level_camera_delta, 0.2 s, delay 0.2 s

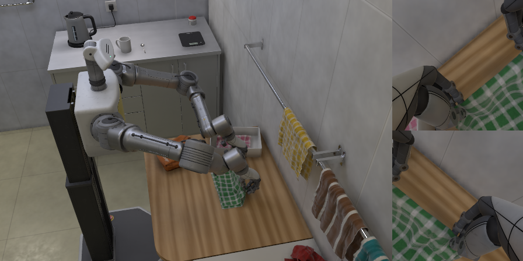R 185 1314 1182, -19 98 -4, 95 20 26, 0, tips 18 48 133, 25 63 135, 7 61 135, -11 59 130. L 153 1314 1362, -20 98 -3, -98 -20 -8, 0, tips 18 -47 132, 26 -61 135, 7 -60 134, -12 -54 130. Base. Camera 1400, -2 63 77, 100 3 0

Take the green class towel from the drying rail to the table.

R517528502499500506500t502522489i498485494m499492497r500500500 L518527503498499506500t502478489i496514494m500507497r500500500 B500500500
